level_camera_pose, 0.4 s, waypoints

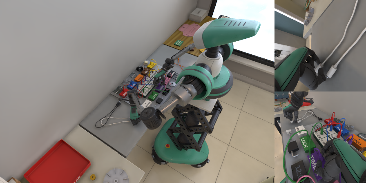R 189 1079 1021, 9 82 -57, -99 0 -15, 6, tips 18 32 107, 18 62 108, 7 43 70, -10 41 61, -21 39 57. L 5 1116 697, 34 94 -7, 18 1 98, 3, tips 18 -34 106, 18 -58 107, 6 -45 63, -10 -42 56, -22 -42 51. Base. Camera 1942, 0 75 67, 100 0 0
R547770505509582443401500485006t500500500i500500500m500500500r500500500l500500500 L501779424534594493518501598003t500500500i500500500m500500500r500500500l500500500 B500500500

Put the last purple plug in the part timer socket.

R547763506503598479401500485008t499499500i499501500m500500505r500500504l500500503 L501779424534594493518501598000t501494497i501506497
